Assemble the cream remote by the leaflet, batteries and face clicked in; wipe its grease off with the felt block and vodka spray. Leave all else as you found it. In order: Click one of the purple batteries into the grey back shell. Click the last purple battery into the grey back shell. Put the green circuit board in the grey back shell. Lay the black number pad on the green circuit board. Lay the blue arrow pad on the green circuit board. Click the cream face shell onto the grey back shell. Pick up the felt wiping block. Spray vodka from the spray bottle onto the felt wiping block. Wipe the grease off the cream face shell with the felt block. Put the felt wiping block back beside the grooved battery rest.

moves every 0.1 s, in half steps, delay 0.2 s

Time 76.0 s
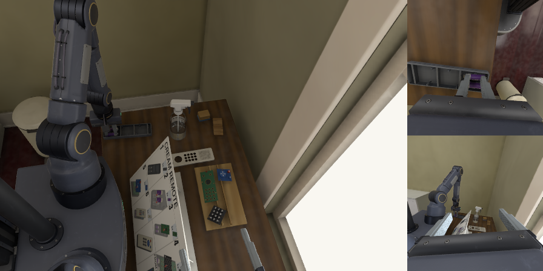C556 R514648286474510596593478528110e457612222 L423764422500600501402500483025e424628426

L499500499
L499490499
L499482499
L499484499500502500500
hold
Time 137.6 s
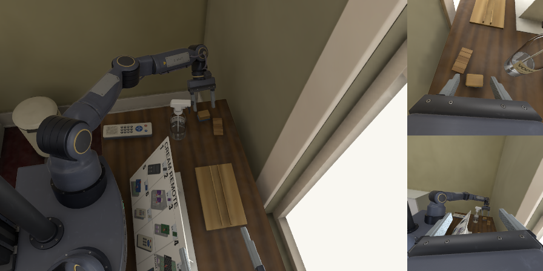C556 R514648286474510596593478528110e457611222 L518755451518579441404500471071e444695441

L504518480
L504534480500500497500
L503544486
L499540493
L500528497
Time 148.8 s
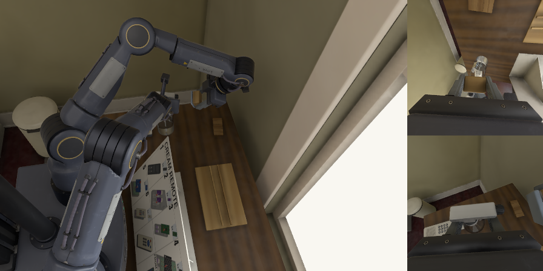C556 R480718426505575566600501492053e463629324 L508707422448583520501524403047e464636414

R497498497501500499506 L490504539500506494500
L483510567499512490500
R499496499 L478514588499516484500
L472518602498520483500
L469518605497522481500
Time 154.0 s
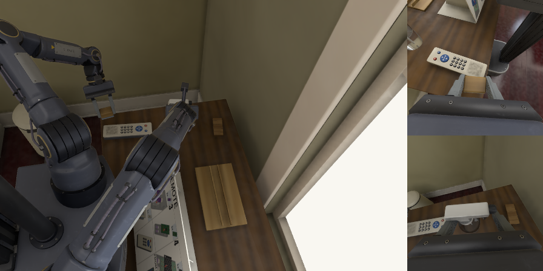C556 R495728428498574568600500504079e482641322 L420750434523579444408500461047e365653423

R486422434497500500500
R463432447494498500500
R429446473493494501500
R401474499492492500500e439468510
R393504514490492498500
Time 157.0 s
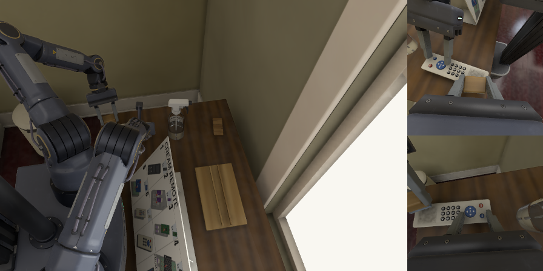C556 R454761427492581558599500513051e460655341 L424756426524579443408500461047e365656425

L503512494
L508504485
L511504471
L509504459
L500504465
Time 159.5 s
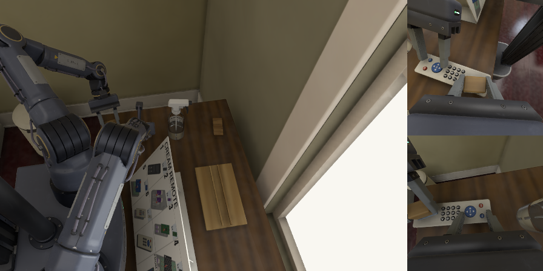C556 R454762427492581558599500513050e460655341 L425759423524579443408500461047e365658425

L494504476
L487504498
L486504521
L490504534
L500504533
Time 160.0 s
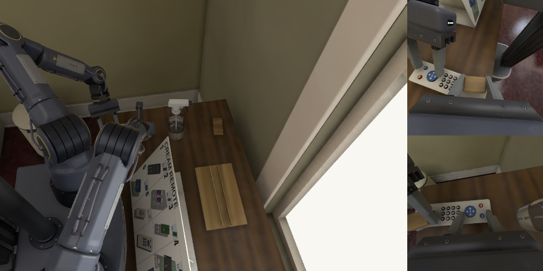C556 R454762427492581558599500513050e460655341 L424759420524579443408500461047e364657424

L503496524
L501482513
L494466514
L483458529
L477462540
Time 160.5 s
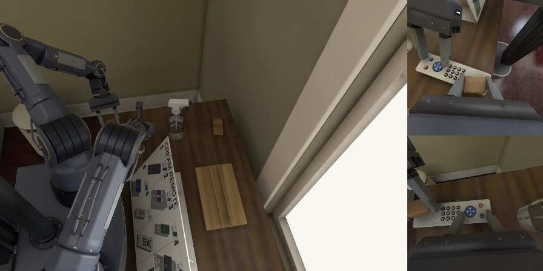C556 R454762427492581557599500513050e460655341 L424757425524579443408500461047e365656424

L480474537
L486486526
hold
hold
hold
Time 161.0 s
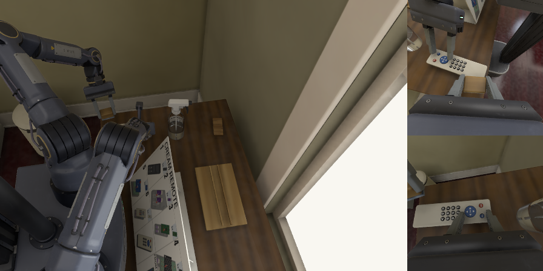C556 R454762427492581558599500513050e460655341 L420750434524579443408500461047e365654423

hold
hold
hold
L500500497
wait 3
R499496496 L514498509
R500478494 L529498522
R500446494 L551496540500502500500
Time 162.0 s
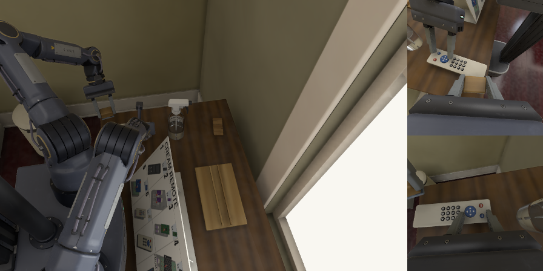C556 R454762427492581558599500513050e460655341 L420750434524579443408500461047e365654424

R502418493 L569496551
R501402486e492428467 L583496555500502500500
R504396480e495424459 L587498553501502499500
R506390471e494420452 L594498549501504499500
R506394462e492422447 L596498545
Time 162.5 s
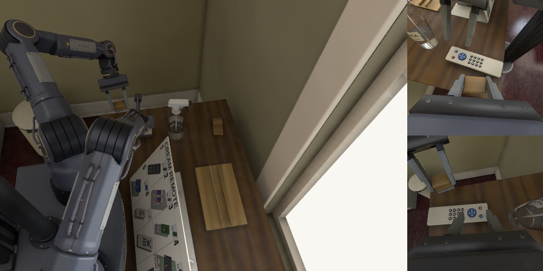C556 R454744425492582557599500513051e458639333 L436750446523578442407500463047e378662435

R508400455e494426440 L599500537501502501500
R511404447e497430435 L601500530501502501500
R511406438e499432425 L607502522501504499500
R514408433e501436421 L606502514e580550522
R513416426e499442416 L606504506501502499500e580550516
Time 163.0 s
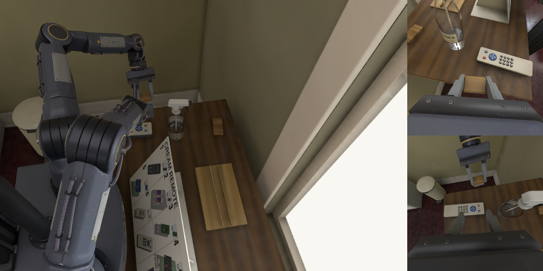C556 R457715412492582557599500513051e457619316 L465750457521579442406500466047e399671444

R515420421e499446414 L605504499
R515426416e500452408 L607506489500502500500
R516432414e500460408 L603508482500504500500
R515440413e498466407 L602512475
R515446416e497472411 L602514469501502499500
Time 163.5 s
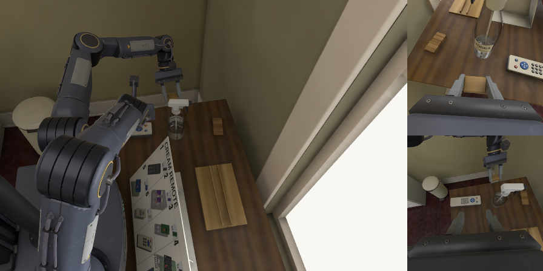C556 R461697394492582557599500513051e457606292 L490752457520578441405500468047e421681447

R511464433e497484432 L596520466503502500500
R506478454 L589528464
R504490475 L571538468
L545542478501500499500
L520536487
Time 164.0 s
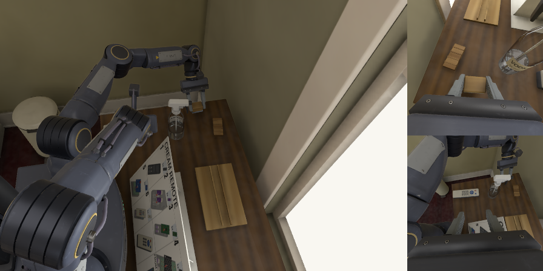C556 R464687377492582557599500513051e457601276 L517759448518579441405499470047e443689442

L505526493
L499512499
hold
L499498499
hold
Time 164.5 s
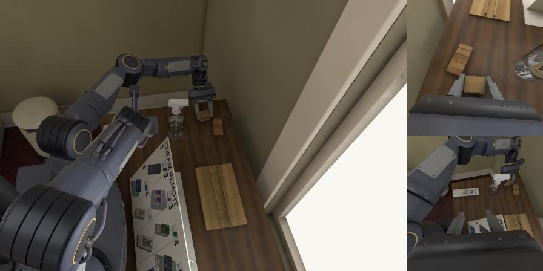C556 R464687377492582557599500513051e456601276 L520765447518579441405500470047e447694440

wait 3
L497496497
hold
hold
L499498499
hold
L499498499500500500516
hold
hold
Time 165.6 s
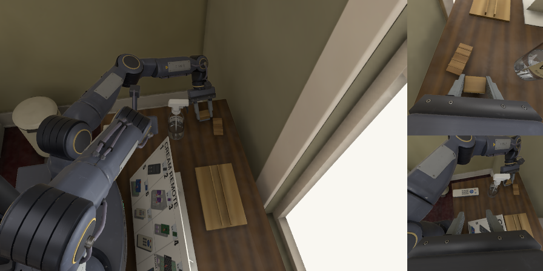C556 R464687377492582557599500513051e457601276 L519765447518579442405500470047e446693440

hold
hold
hold
L497490497
L497478497
L497460503
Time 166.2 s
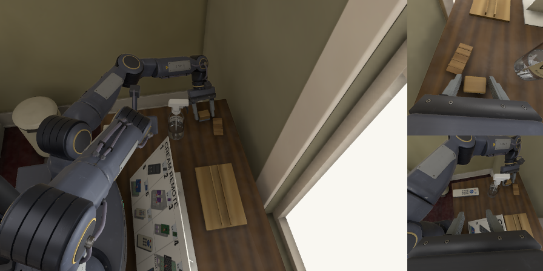C556 R464687377492582557599500513051e457601276 L519765447518579441405500470063e446693440

L495442510
L491430522
L486430535
L486440538
L490456531
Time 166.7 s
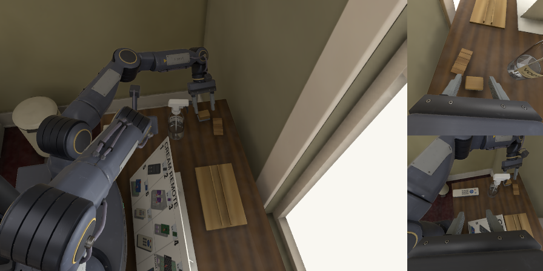C556 R464687377492582557599500513051e457601276 L518752450518579442405500470063e445686442

L494476517
hold
hold
hold
hold
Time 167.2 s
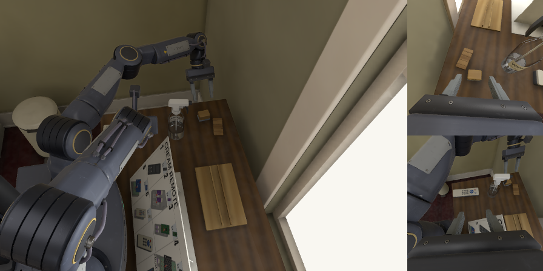C556 R464687377492582557599500513051e457601276 L516745457518579441405500470063e447684441

hold
hold
hold
hold
hold
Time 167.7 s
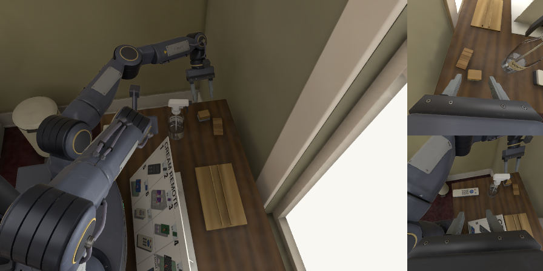C556 R464687377492582557599500513051e457601276 L516745456518579441405500470063e447684441

hold
hold
hold
hold
hold
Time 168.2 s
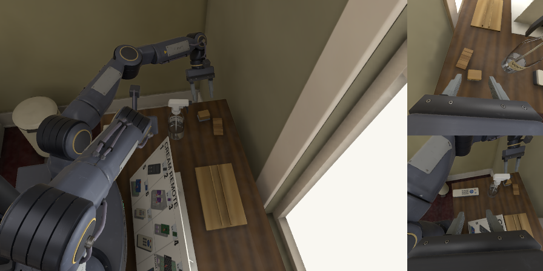C556 R464687377492582557599500513051e457601276 L516745456518579441405500470063e447684441

done
